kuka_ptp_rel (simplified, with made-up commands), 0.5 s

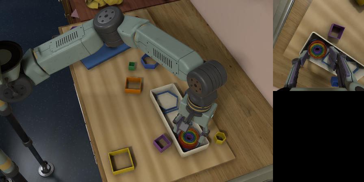R joints -5 110 84 76 72 100 71, 698 -335 976, 0 0 -100, -58 82 0, 64. Torso joints 604. Base. Camera 402 -672 1727, 21 56 -80, 94 -34 1

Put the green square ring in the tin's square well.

PTP_REL {A1 -15.93, A2 1.46, A3 -5.09, A4 14.52, A5 -3.97, A6 0.16, A7 -8.47}
GRIP(38.1)
